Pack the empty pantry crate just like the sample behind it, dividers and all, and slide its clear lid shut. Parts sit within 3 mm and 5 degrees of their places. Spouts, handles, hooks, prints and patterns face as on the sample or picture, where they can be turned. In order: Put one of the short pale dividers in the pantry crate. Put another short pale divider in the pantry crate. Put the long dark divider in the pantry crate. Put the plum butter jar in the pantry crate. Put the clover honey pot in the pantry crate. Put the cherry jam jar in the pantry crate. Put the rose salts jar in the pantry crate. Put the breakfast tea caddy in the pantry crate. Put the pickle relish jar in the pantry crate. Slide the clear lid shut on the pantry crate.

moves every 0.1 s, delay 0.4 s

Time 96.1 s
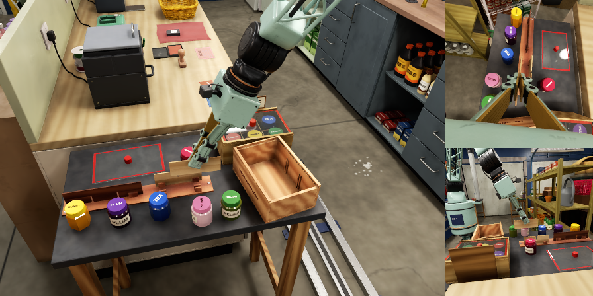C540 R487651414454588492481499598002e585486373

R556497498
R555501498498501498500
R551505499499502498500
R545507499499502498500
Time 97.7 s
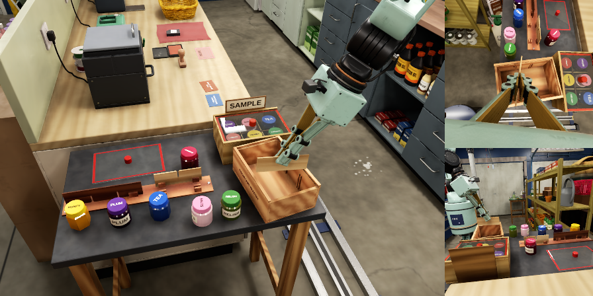C540 R542648414455589495490500599002e615468375

R500510500500497500500
R500508501500493500500
R500507501500489500500
R500508501500486500500
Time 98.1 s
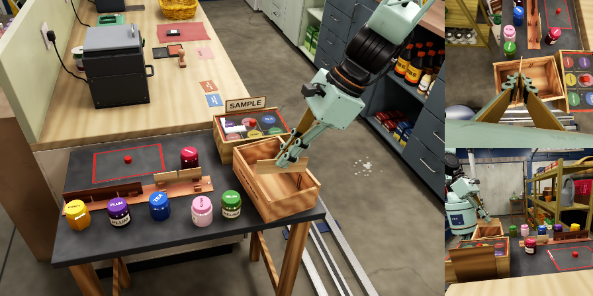C540 R542651414455589495489500599002e614469377

R500509500500485500500
R500508501500488500500
R500506500500492500500
R500507500
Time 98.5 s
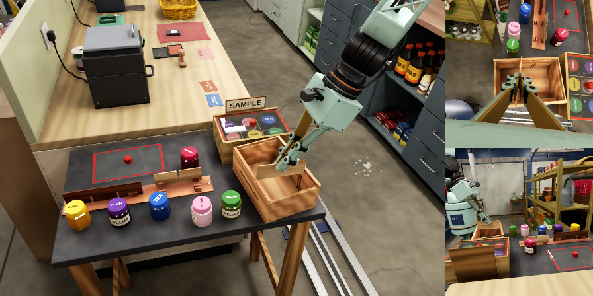C540 R542655414456589490478500597002e612473381

R500510500500499500500
R500511500
R500511500
R500514500
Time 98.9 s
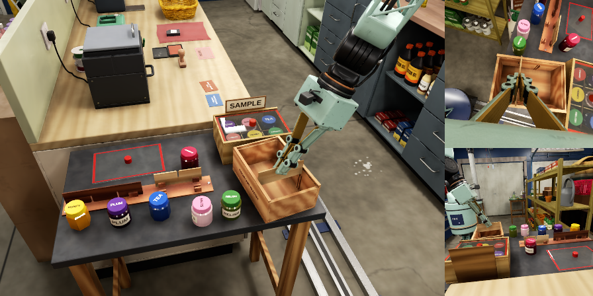C540 R542658414458589483463500593002e611477385

R500518500
R500520500
R500519500
R501516500
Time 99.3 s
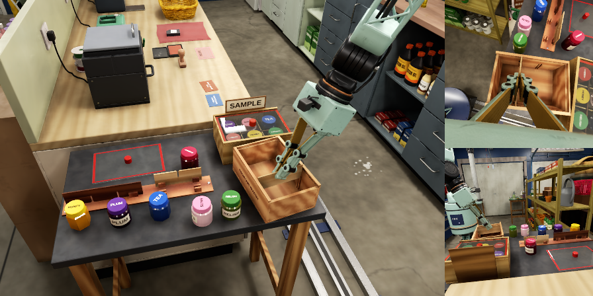C540 R542662414458589483463500593002e609480388

R500512500
R500506500
R500502500
hold
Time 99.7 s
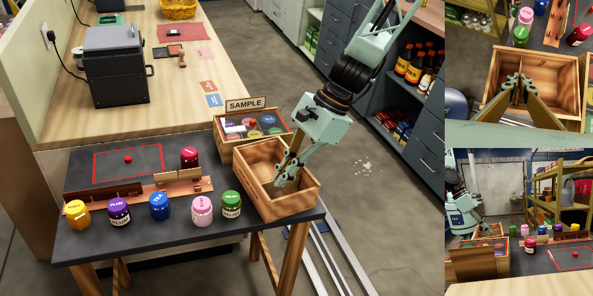C540 R542669414458589483463500593002e606486392

hold
R500501500500500500510
R500501500500500500507
hold
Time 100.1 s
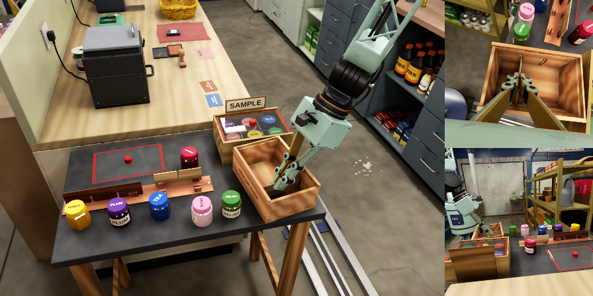C540 R542672414458589483463500593002e605488393

hold
hold
hold
hold
hold
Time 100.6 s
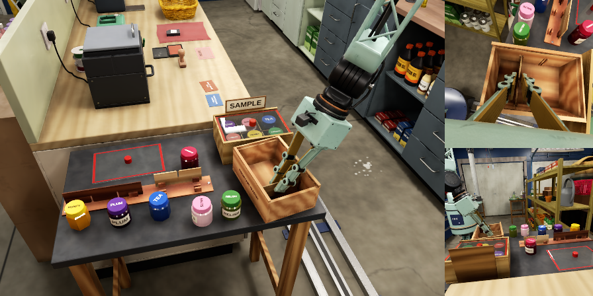C540 R542673414458589483463500593013e605488393

hold
R500489500
R500476500
R500460500
R497454501
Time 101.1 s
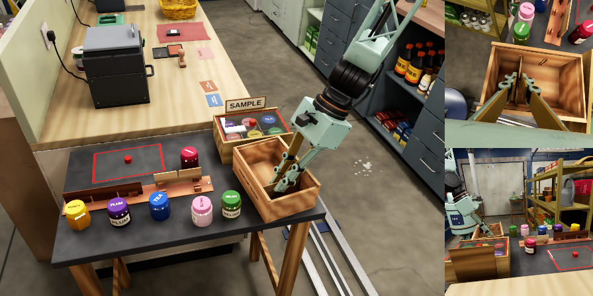C540 R542673414458589483463500593013e605488393

R482459503500501500500
R466473505499503500503
R451493507499503500500
R446504509499503500500
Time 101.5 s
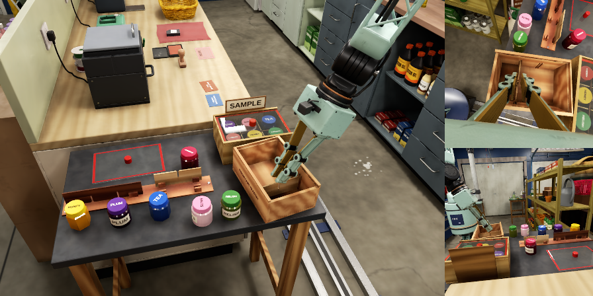C540 R542661414458589484463499593013e608481389

R443510509500503501500
R443511510500504502500
R444510510501504503500
R443510510501504503500
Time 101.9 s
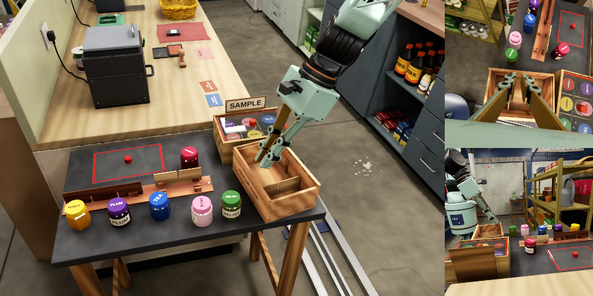C540 R528652416458589484466500594016e607476381

R442510509501504502500
R443510509501504502500
R446510508501504503500
R452509508501504503500
